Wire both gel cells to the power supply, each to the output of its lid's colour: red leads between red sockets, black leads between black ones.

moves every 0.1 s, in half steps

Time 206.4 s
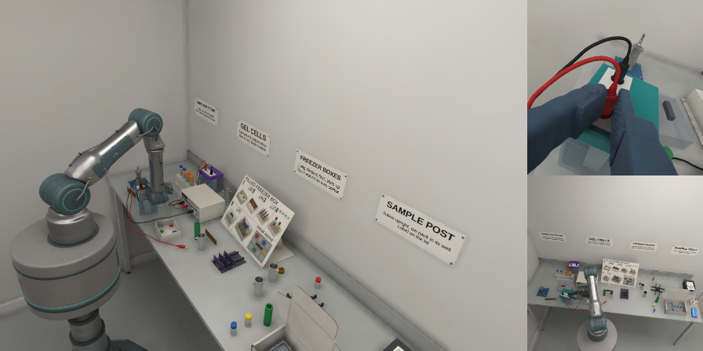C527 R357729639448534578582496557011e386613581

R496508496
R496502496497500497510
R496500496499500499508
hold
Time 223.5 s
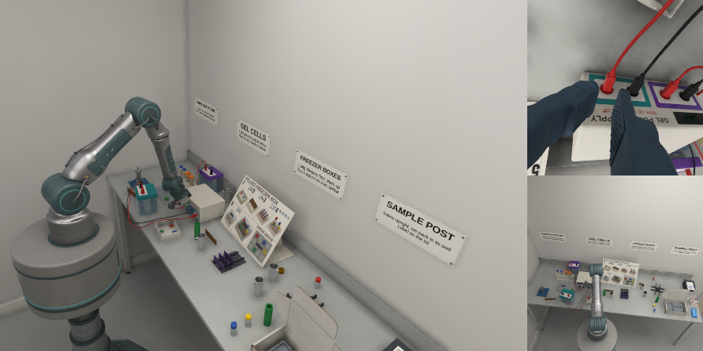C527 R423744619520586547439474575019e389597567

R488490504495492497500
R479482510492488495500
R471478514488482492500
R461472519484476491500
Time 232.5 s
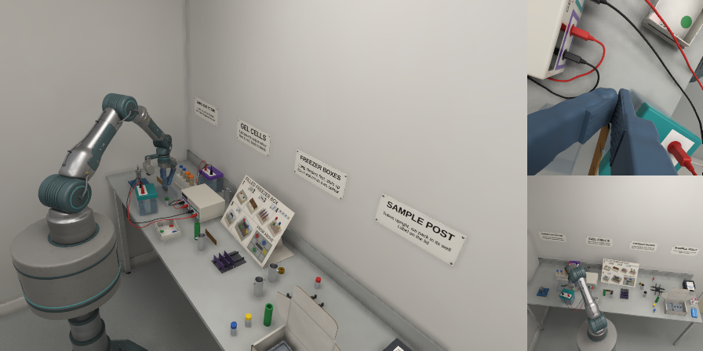C527 R388729644506599486425495434001e361600586

R549564431492504503500
R541562440493504502500
R530558452494504500500
R521554465
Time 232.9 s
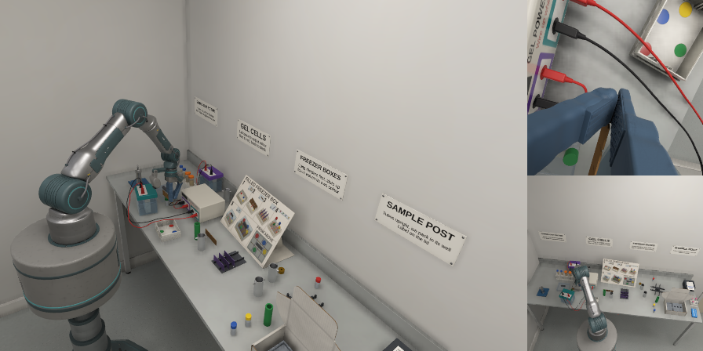C527 R397742631503598480424489436001e369606587

R510546479497502500500
R502536491
R498524496
R498512496
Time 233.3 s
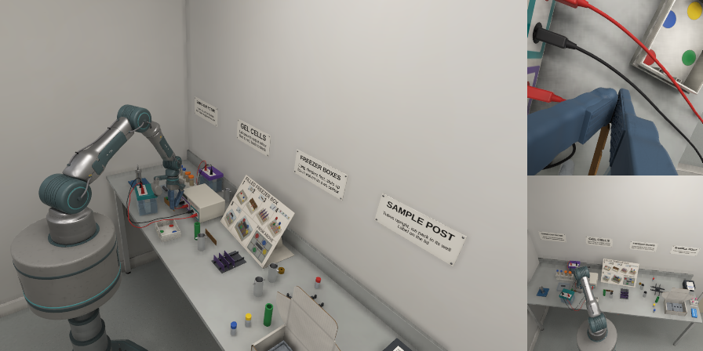C527 R399751629502598479423488437001e372612589

R498504496
hold
hold
hold
R500504497
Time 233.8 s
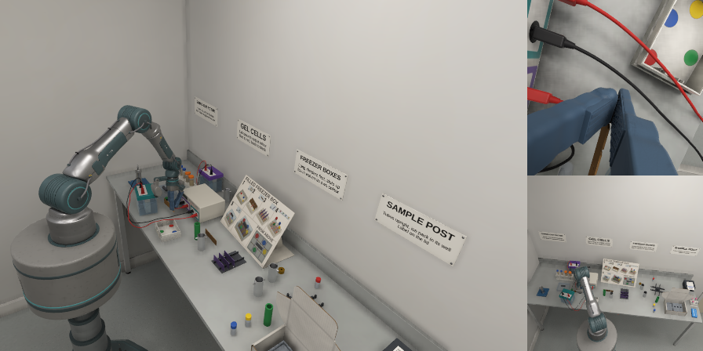C527 R399752629502598479423488437001e372613589

R503512497502500501500
R503522497
R503526497
R500528497
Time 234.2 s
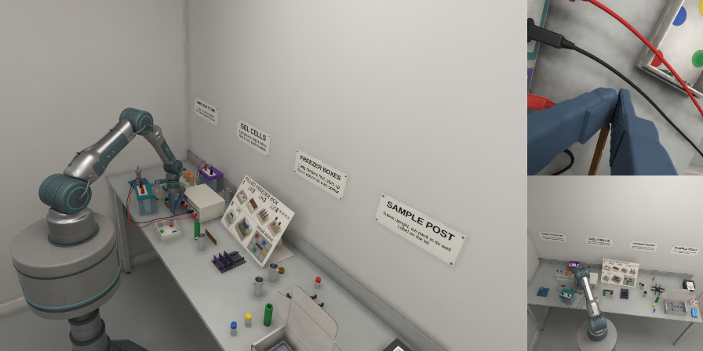C527 R399757629502598479423488437001e373616591

R500526497
R500520497
R500514497
R500508497
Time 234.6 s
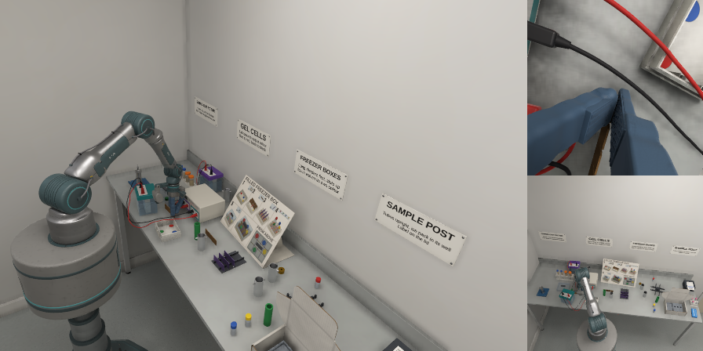C527 R399762629502598479423488437001e374620592

R498506496
hold
R500500497
hold
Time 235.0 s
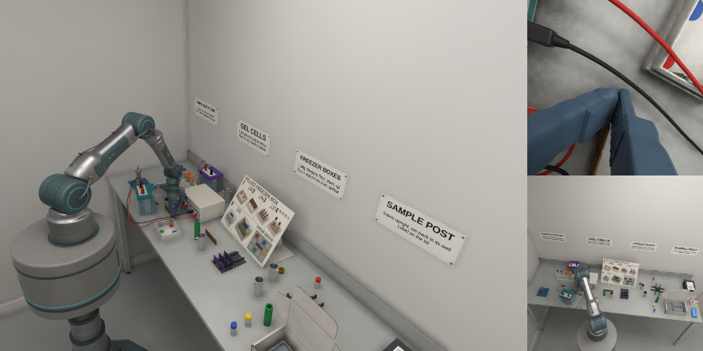C527 R399763628502598479423488437001e374621593

hold
R500500497501500498507
hold
hold
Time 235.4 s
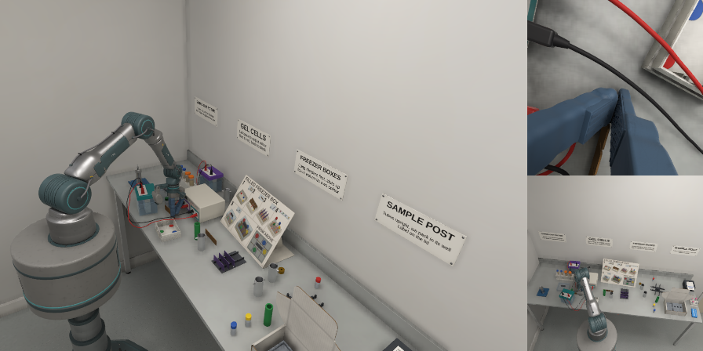C527 R399763628503598480423489437001e374620593

R500498497502500501510
hold
R498498496500500500500
hold
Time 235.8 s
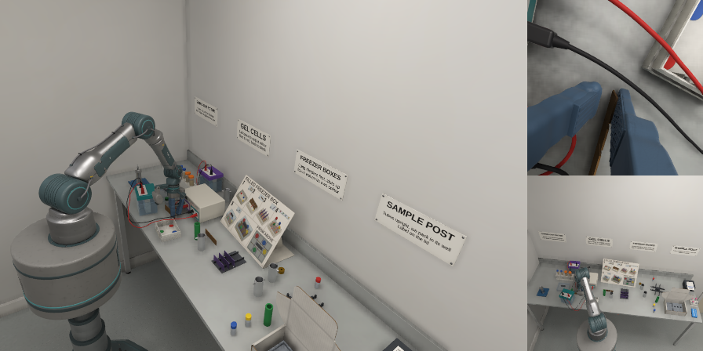C527 R399763628502598480423489437016e374620592

R497496497
R498496499500500500493
hold
R500498497
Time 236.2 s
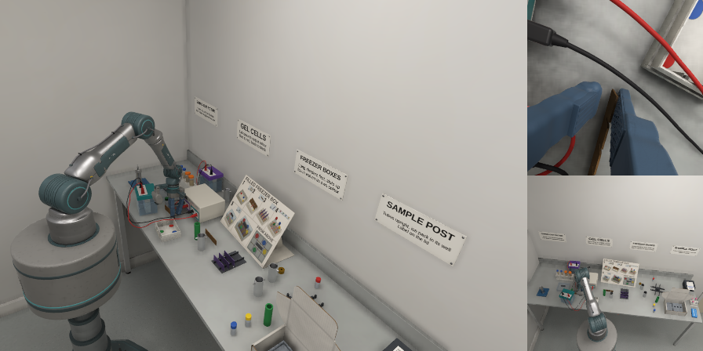C527 R399763628502598480423489437016e374620593

hold
hold
hold
R498496496500500500504
R497494495
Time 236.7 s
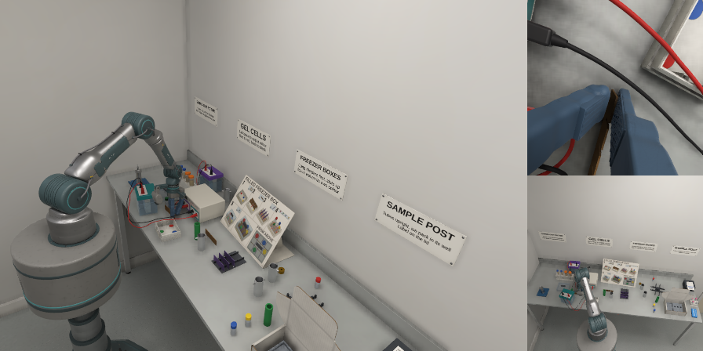C527 R399763628502598480423489437008e374620593

R497490495
R498484496
R498474496
R498464496500500500504
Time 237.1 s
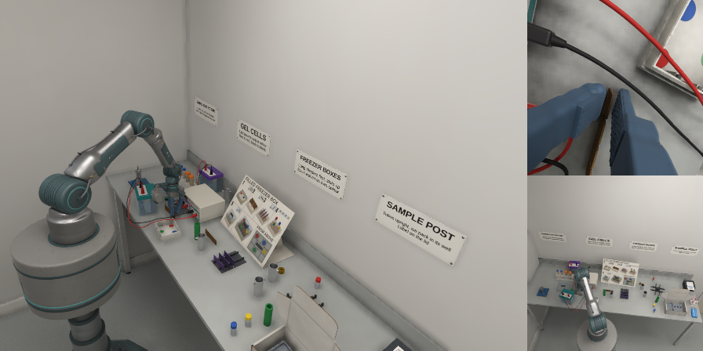C527 R398761628502598480423489437012e373618592

R498450496
R498440499
R498440499
R498444496
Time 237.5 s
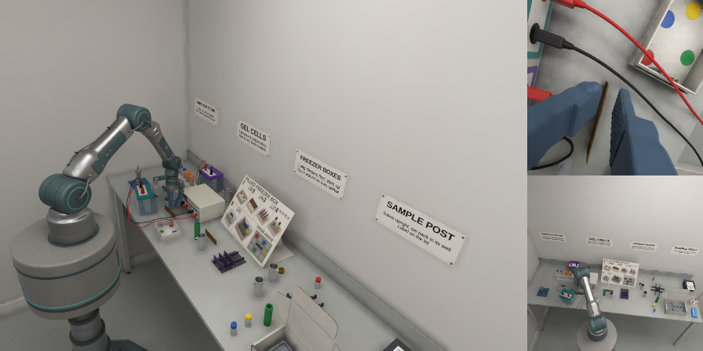C527 R398749628502598480423489437016e371610588

R500428497502500501500
R497404497503500500508
R493390496508500499500
R490388497514498499516
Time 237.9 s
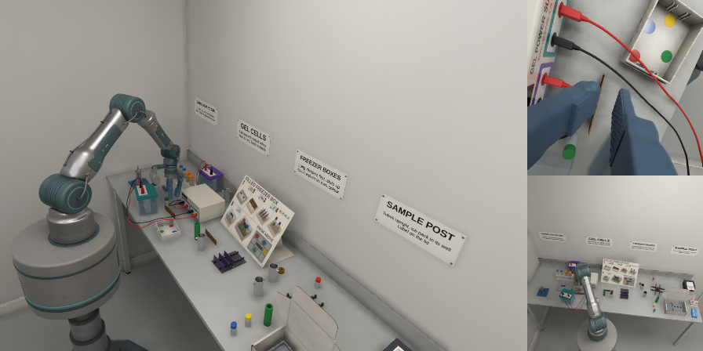C527 R398734628502598482423490437018e368596580

R487390497521498497500
R486392498526498494508
R484394500531498492500
R484396500533498492507
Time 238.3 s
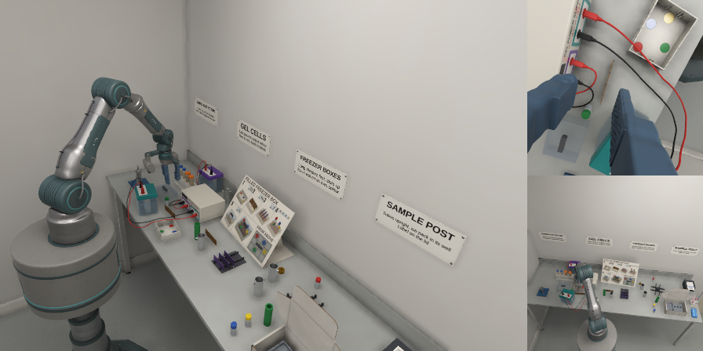C527 R395711628506600499424504435040e360578563

R487400500535498490500
R489408498533498492503
R490430499525498493500
R494454498517500493500
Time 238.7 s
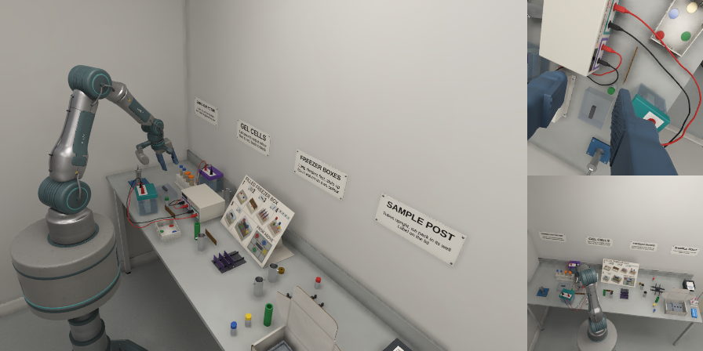C527 R392690628513596524426525438050e352567545

R497478500508500497500
hold
hold
hold
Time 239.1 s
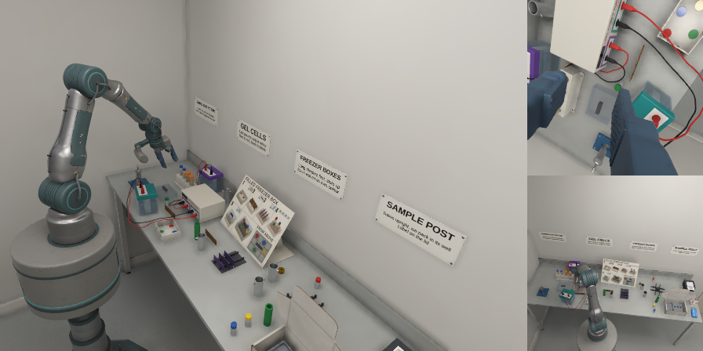C527 R392687629515595529427530439050e351565543

hold
hold
R498498496
hold
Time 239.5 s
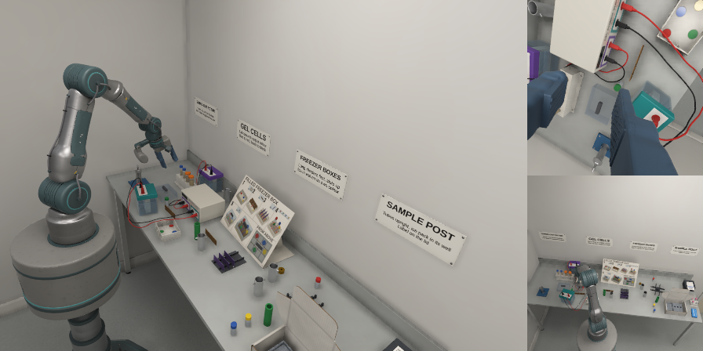C527 R392687629515595529427530439050e351565543

R498498496
hold
hold
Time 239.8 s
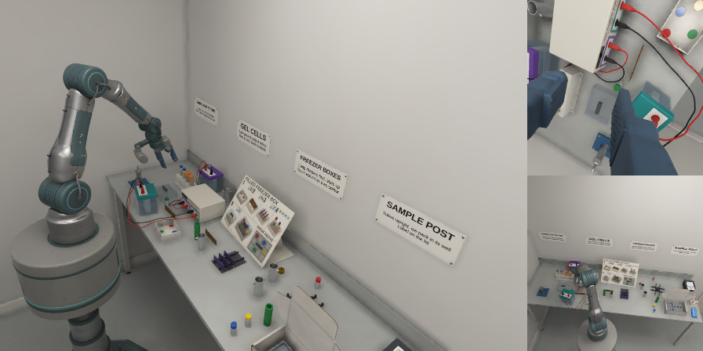C527 R392687629515595529427530439050e350565543

hold
hold
hold
hold
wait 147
done
